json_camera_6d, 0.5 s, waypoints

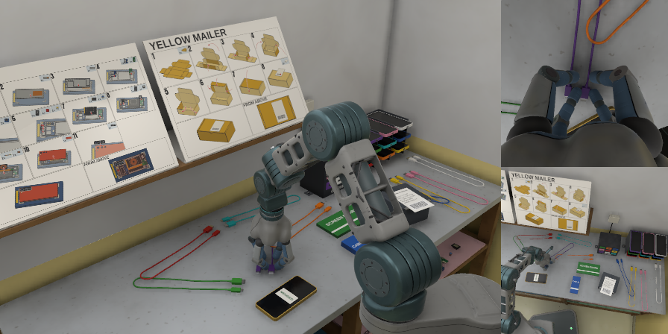R 53 246 1309, 0 82 57, 76 37 -53, 31, tips 0 -25 158, 25 0 157, 0 25 158, -20 0 158. Base. Camera 854, -1 -88 -47
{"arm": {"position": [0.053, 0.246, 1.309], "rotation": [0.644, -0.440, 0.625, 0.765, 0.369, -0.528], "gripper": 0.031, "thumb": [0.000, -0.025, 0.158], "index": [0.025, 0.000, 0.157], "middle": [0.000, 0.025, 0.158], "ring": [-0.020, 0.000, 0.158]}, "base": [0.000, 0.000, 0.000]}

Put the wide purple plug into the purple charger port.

{"arm": {"position": [0.053, 0.246, 1.310], "rotation": [0.645, -0.441, 0.625, 0.764, 0.369, -0.529], "gripper": 0.014, "thumb": [0.000, -0.025, 0.158], "index": [0.025, 0.000, 0.158], "middle": [0.000, 0.007, 0.154], "ring": [-0.006, 0.001, 0.154]}, "base": [0.000, 0.000, -0.001]}
